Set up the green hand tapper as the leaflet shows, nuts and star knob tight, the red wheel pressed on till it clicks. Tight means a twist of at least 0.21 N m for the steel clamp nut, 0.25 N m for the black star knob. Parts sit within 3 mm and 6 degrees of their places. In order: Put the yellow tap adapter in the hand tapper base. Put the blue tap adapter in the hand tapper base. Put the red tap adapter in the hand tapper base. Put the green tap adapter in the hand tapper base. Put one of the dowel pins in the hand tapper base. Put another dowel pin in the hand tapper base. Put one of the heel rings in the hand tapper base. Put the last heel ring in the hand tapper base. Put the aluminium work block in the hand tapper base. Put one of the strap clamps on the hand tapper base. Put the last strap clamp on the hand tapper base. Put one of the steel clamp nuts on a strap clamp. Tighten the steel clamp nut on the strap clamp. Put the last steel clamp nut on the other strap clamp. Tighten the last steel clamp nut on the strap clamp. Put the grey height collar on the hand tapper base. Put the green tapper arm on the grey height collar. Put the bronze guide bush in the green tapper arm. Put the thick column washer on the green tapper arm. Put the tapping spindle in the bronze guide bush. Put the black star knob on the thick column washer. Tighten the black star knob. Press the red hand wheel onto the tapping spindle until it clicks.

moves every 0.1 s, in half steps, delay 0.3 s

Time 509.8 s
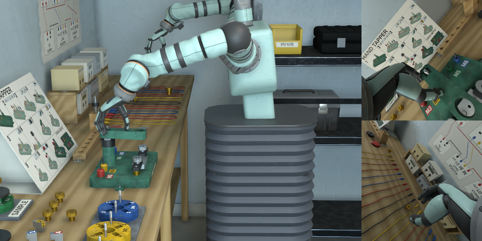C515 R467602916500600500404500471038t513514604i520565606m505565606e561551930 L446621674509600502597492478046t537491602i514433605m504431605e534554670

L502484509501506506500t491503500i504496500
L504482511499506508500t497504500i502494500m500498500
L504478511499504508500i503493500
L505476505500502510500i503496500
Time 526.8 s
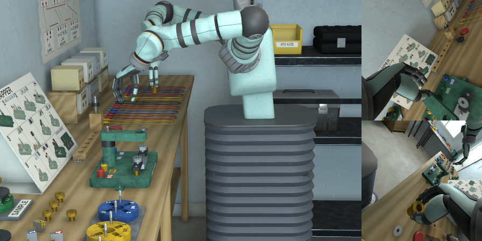C515 R471609789501599515494515401026t513518604i521556606m505557605e478552875 L455601691500600500592500461019t513476605i520445605m505445605e547544670

B500548500
B500554500
B500558500
B500562500
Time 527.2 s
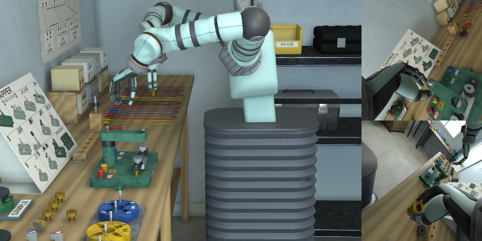C515 R470610772501599515494515401026t513518604i521556606m505557605e478552857 L454602674500600500592500461019t513476605i520445605m505445605e546544652

B500565500
B500567500
B500567500
B500566500
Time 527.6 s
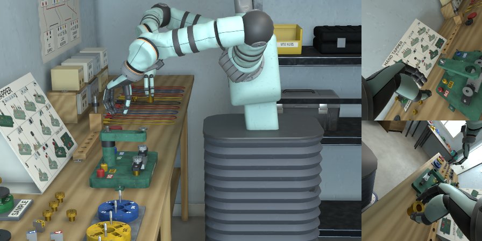C515 R469610745501599515494515401026t513518604i521556606m505557605e476552830 L452602647500600500592500461019t513476605i520445605m505445605e544544625

B500564500
B500561500
B500556500
B500551500
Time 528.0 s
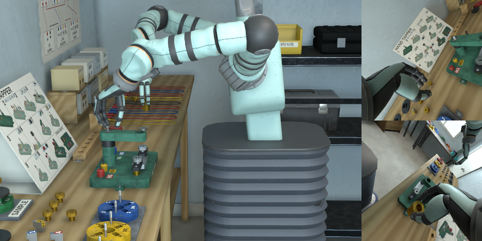C515 R467610715501599516494516401026t513518604i521556606m505557605e474552800 L451602617500600500592500461019t513476605i520445605m505445605e543544595

B500545500
B500538499
B500530499
B500522500
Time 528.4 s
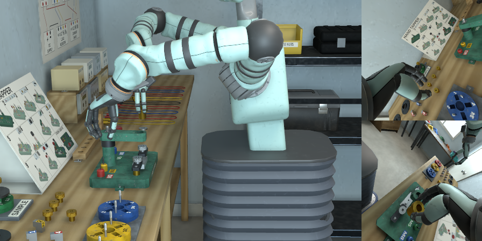C515 R466610691501599516494516401026t513518604i521556606m505557605e473552778 L449602592500600500592500461019t513476605i520445605m505445605e541544572

B500513500
hold
hold
hold
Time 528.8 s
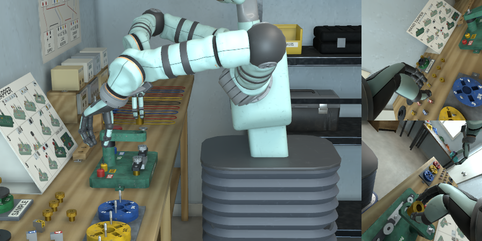C515 R465610678501599516494516401026t513518604i521556606m505557605e473552768 L448602580500600500592500460019t513476605i520445605m505445605e541544562

hold
hold
hold
hold
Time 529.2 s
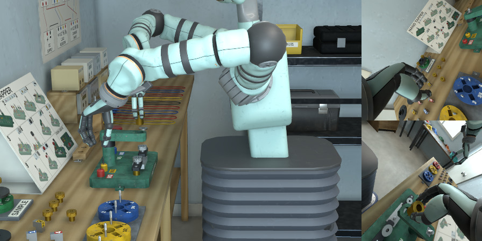C515 R465610679501599515494515401026t513518604i521556606m505557605e473552767 L448601581500600500592500460019t513476605i520445605m505445605e541544562

hold
R503498505
R502506502
R502514500
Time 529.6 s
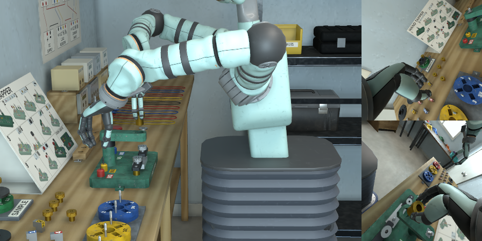C515 R465610678501599516494516401026t513518604i521556606m505557605e473552767 L448602580500600500592500460019t513476605i520445605m505445605e541544562

R502514500
R502512500
R502506502
hold
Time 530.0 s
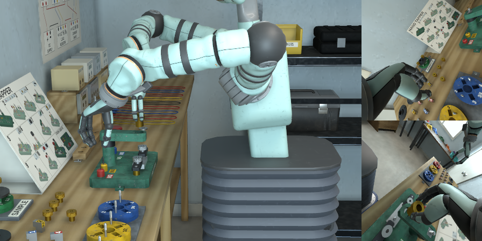C515 R465612679501599515494516401026t513518604i521556606m505557605e472554767 L448602581500600500592500460019t513476605i520445605m505445605e541544562

hold
hold
hold
hold
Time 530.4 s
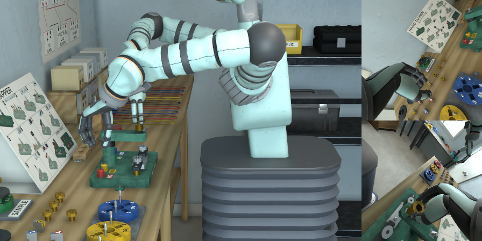C515 R465614679501599515494515401026t513518604i521556606m505557605e472555767 L448602581500600500592500460019t513476605i520445605m505445605e541544562

hold
R502502502500498502500
R501508504500496502500
R503508505
R504506503
R502502498
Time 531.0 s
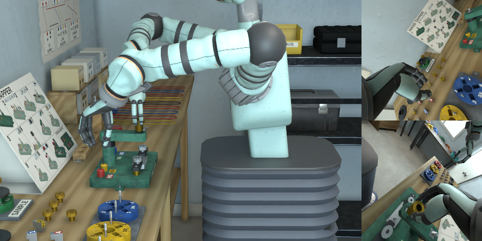C515 R465615679500599515495515401026t513518604i521556606m505557605e472555767 L448602580500600500592500460019t513476605i520445605m505445605e541544562

R501500494
R503498496498500500500
R504498503494500501500
R503500507489500502500
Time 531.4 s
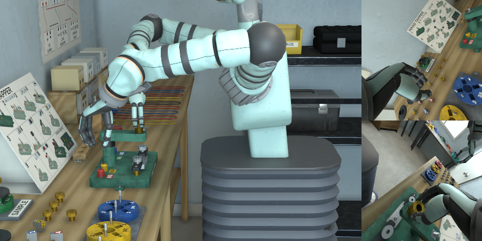C515 R465616678500599515495515401026t513518604i521556606m505557605e471557766 L448602581500600500592500460019t513476605i520445605m505445605e541544562

R502500509486500501500
R502500511482500501500t502523493i497487496m500491497
R504500511482500501500
R502498509489500502500
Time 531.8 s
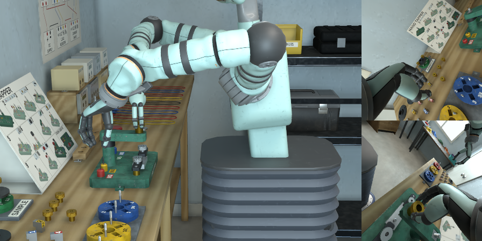C515 R465617679500600508495508400026t513518604i521555606m505557605e472560770 L448602581500600500592500460019t513476605i520445605m505445605e541544562

hold
hold
hold
hold
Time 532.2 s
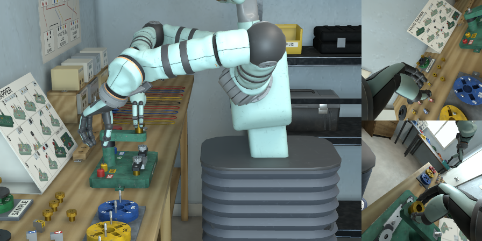C515 R465617680499600500495500400026t513518604i520556606m505557605e473563775 L448602581500600500592500460019t513476605i520445605m505445605e541544562

hold
hold
hold
hold
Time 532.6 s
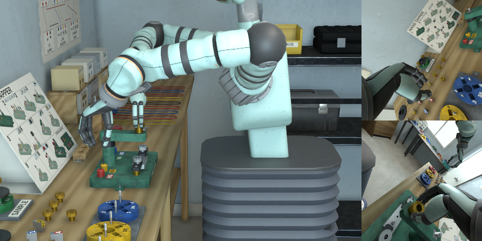C515 R465617680499600500495500400026t513518604i520556606m505557605e473563775 L448602580500600500592500460019t513476605i520445605m505445605e541544562

R504498503
hold
hold
hold
R504504503
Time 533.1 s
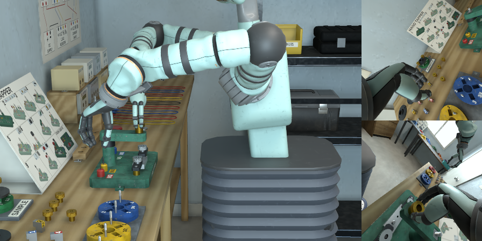C515 R465617680499600500495500400026t513518604i520556606m505557605e473563775 L448602580500600500592500460019t513476605i520445605m505445605e541544562

R503512505
R503514505
R503512505
R502510502
R502506502
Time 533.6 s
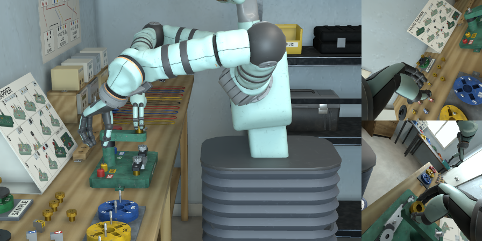C515 R465619680499600500495500400026t513518604i520556606m505557605e473565776 L448602580500600500592500460019t513476605i520445605m505445605e541544562

hold
R503502505
hold
Rt501523493
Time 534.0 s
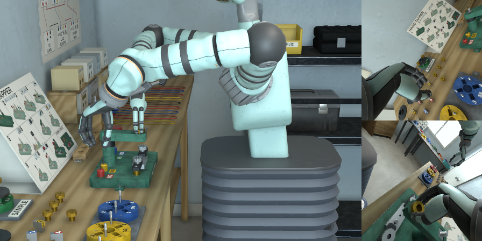C515 R465621680499600500495500400026t513518604i520556606m505557605e473566775 L449602580500600500592500460019t513476605i520445605m505445605e541544562

Rt500517495i499490497m500493497
Rt500506499i500496499m500497499
Rt501499500i500501500m500501500
Rt501499500i500501500m500501500
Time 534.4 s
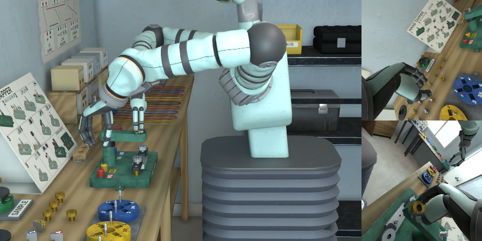C515 R465622680499600499495499400026t513518604i520556606m505558605e473566776 L448602580500600500592500460019t513476605i520445605m505445605e540544562

Rt501498500i499502500m500502500
Rt500498500i499502500m500502500
Rt500495500i499507500m500506500
Rt500494500i500512499m500509500
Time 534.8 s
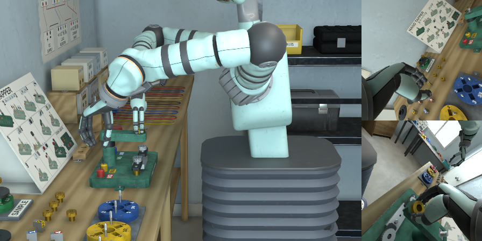C515 R465622680499600499495499400030t513516604i520558606m505560605e473566776 L449602580500600500592500460019t513476605i520445605m505445605e540544562

Rt500496500i500513499m500509500
Ri501507499m500504500
Ri501500500
Rm500498500
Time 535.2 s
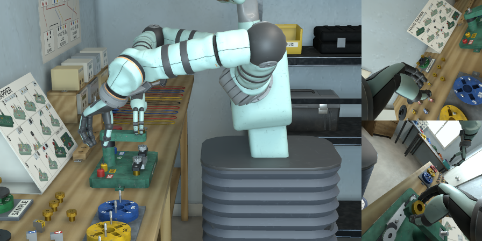C515 R465622680499600500495500400044t513511604i519568605m505568605e473567776 L448602581500600500592500460019t513476605i520445605m505445605e540544562

Ri500497501
Rt500501500
Ri500499500
R502496500
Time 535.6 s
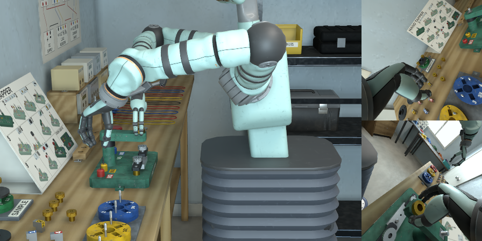C515 R465622680499600500495500400044t513511604i520568605m505568605e473566776 L448602580500600500592500460019t513476605i520445605m505445605e541544562

R502486500
R502474502
R504464503
R504458503
R502466500
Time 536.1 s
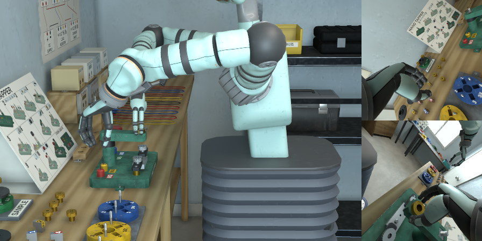C515 R465620680499600500495500400043t513511604i520567605m505567605e473565776 L448602580500600500592500460019t513476605i520445605m505445605e541544562

R502476500
hold
hold
hold
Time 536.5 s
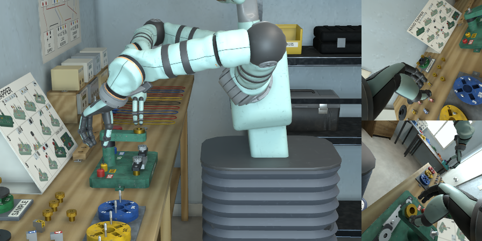C515 R465613680499600500495500400043t513512604i520567605m505567605e474561776 L449602580500600500592500460019t513476605i520445605m505445605e540544562

Rt500499500i500501500
Rt500495501i499507501m499491496
Rt500487501i496514501m499478484
Rt500481500i495516500m500472468
Rt500483498i495515498m501479464
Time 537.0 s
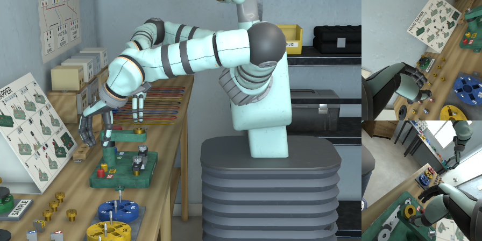C515 R465612680499600500495500400044t513510605i520569606m505566605e474561776 L448602580500600500592500460019t513476605i520445605m505445605e540544562

Ri496509498m501490473
hold
Rm500499495
hold
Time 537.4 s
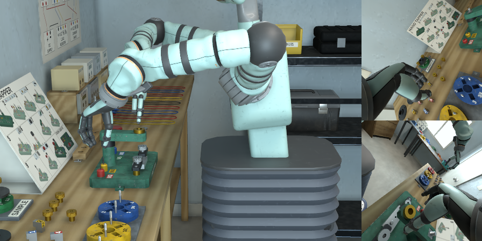C515 R465612680499600500495500400058t513492604i514587605m505537568e474561776 L448602580500600500592500460019t513476605i520445605m505445605e541544562

hold
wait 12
R501500516498504500500t500504501i500496501
R502504535498506500500t500509499i499489497
R502508555500510500500t500513495i499483490
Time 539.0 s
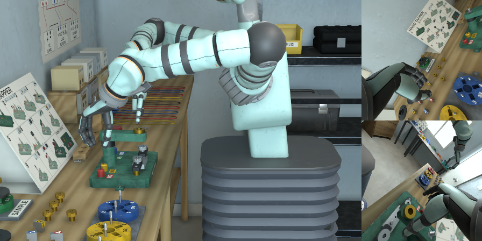C515 R465612680499600500495500400060t513490603i513589604m505536563e474561776 L448602580500600500592500460019t513476605i520445605m505445605e540544562

R501512573500514500500t500514489i500485487
R500518589500518500500t500512488i501491490
R498520599500520498500t500506492i500497495
R497520601502520498500t500504495
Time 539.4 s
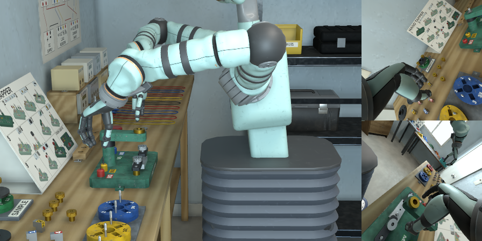C515 R464615692499600499487499401038t513503600i513571596m505536563e479562787 L448602580500600500592500460019t513476605i520445605m505445605e541544562

R499522604502520498500t500501499i500498499m500500499
R499522604500522498500t500505500i501494499m500500498e578500563
R497520603500522500500t500502499i500499500m500501500e580494553
R497520603502520500500t500500499i500501500
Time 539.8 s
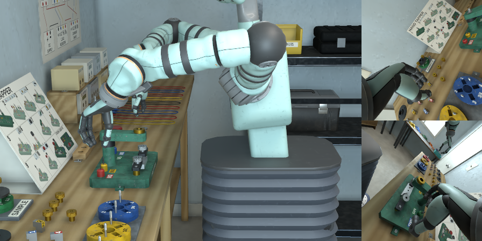C515 R463620714499600499472499404029t513510591i513568591m505536563e494564804 L448602581500600500592500460019t513476605i520445605m505445605e540544562

R499522604502520498500m500500501
R499522604502522498500
R497520603502522500500
R497520603500520500500
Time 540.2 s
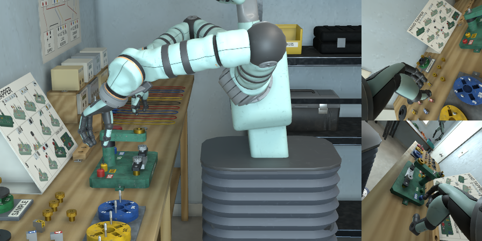C515 R461625737500600499456499410028t513512591i513567591m505537562e512563816 L448602581500600500592500460019t513476605i520445605m505445605e540544562

R497520603500520500500
R497522603502522500500
R497522603502522498500
R497520601502522498500
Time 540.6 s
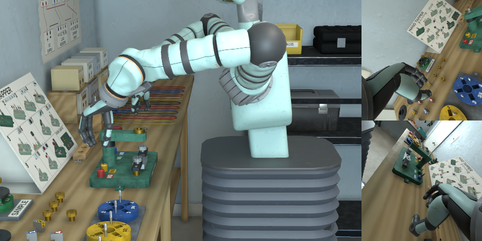C515 R460630760500600499442499418028t513511591i513567591m505537562e527561820 L448602581500600500592500460019t513476605i520445605m505445605e540544562

R497520601502522500500
R498524597502520500500
R500526589500518500500
R501528573500516500500
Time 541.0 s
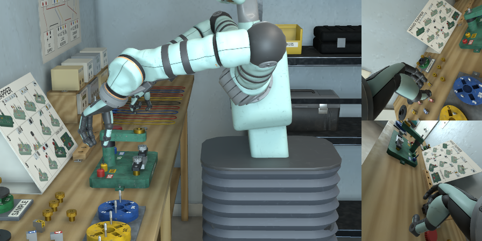C515 R458636783500600500429500429028t513511591i513567591m505537562e535559821 L448602581500600500592500460019t513476605i520445605m505445605e540544562

R500528555502514500500
R500524533
R502518513
R502508502502502500500
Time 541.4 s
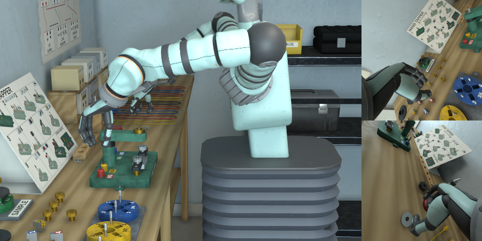C515 R458643800500600499421500439028t513511591i513567591m505537562e536561822 L448602581500600500592500460019t513476605i520445605m505445605e540544562

R502500500
hold
hold
hold
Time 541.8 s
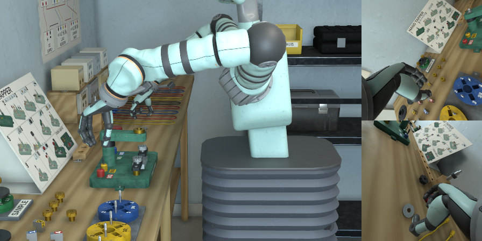C515 R457645801500600500420500440028t513511591i513567591m505537562e535562822 L448602581500600500592500460019t513476605i520445605m505445605e540544562

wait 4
R500496498
R501496496
hold
R502498500
hold
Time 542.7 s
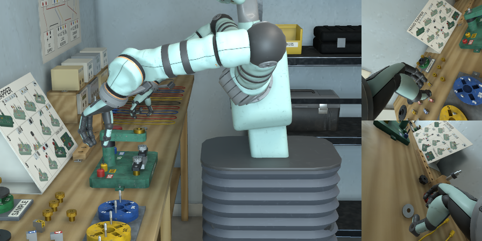C515 R457645801500600500420500440028t513511591i513567591m505537562e535562822 L448602581500600500592500460019t513476605i520445605m505445605e540544562

R502500500
R504508499
R507518497
R507530497
R504536499e482514501
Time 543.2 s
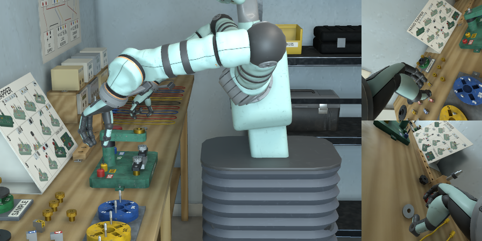C515 R458646801500600500420500440028t513511591i513567591m505537562e535562822 L448602581500600500592500460019t513476605i520445605m505445605e540544562

R504532499
R502524498
R502518500
R502510500
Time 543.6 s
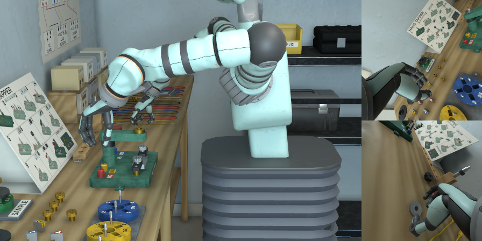C515 R458653801500600500420500440028t513511591i513567591m505537562e533564822 L448602581500600500592500460019t513476605i520445605m505445605e540544562

R502504498
hold
R502502500498500500500
Ri500501501
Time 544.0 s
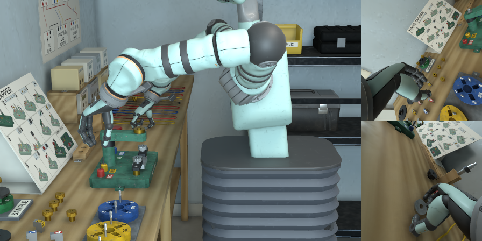C515 R458657801500600500420500440028t513511590i513567591m505537562e531567822 L449602581500600500592500460019t513476605i520445605m505445605e540544562

hold
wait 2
Rt500505500i500495500
hold
Rt501505500
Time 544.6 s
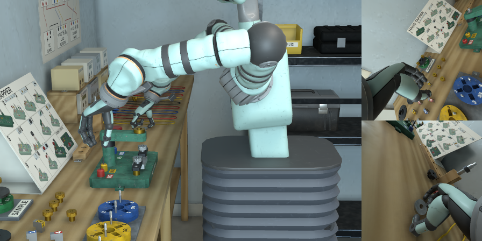C515 R458657801500600500420500440028t513511590i513567591m505537562e531567822 L449602581500600500592500460019t513476605i520445605m505445605e540544562

Ri501495500
Rt501503500i501495501
hold
Ri500496501
Rt500499500i500499500
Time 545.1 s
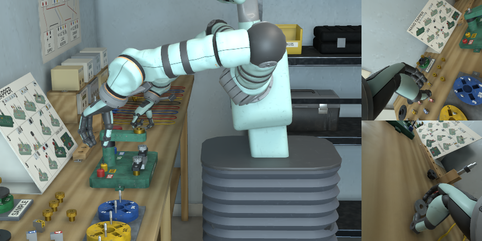C515 R458657801500600500420500440021t513515590i514562591m505537562e531567822 L448602581500600500592500460019t513476605i520445605m505445605e540544562

R504500501t500501499i500497499m500500497
Rt500502499
Rt500504499i500496499
Rm500500497
hold
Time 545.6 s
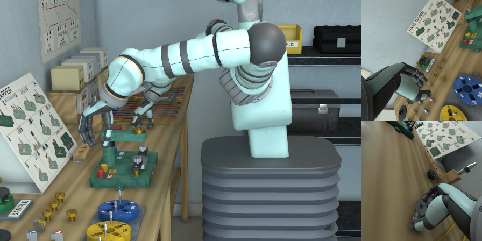C515 R458657800500600499420500440019t513516590i514559591m505537561e531567822 L448602581500600500592500460019t513476605i520445605m505445605e540544562

Rm500500497
Rm500500497
R502494500
R502484500
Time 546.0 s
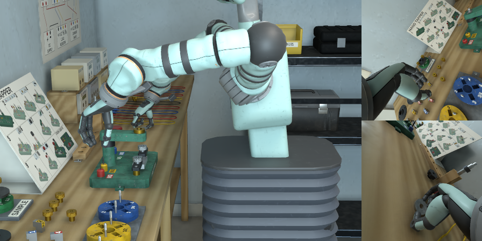C515 R458657801500600500420500440018t514517590i514559591m505537558e531567822 L449602581500600500592500460019t513476605i520445605m505445605e540544562

R502470498i501495499m500501498
R501458496
R499446482
R496438457500500498500
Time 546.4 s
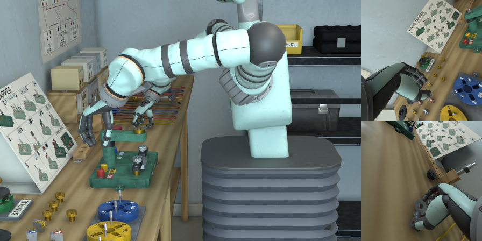C515 R458655801500600500420500440018t514518591i514560591m505537555e532565822 L448602581500600500592500460019t513476605i520445605m505445605e540544562

R490440433503498496500
R486448414
R484458401500500498500
R483466397500502498500
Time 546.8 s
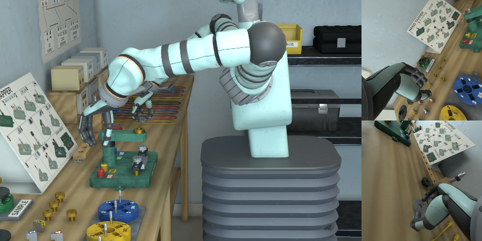C515 R457643794501600500420501440018t514518590i514559592m505538554e534560821 L449602581500600500592500460019t513476605i520445605m505445605e540544562

R485470395501500496500
R485470395501500496500e439504489
R485470395e430500481
R485470394500500498500e423504476
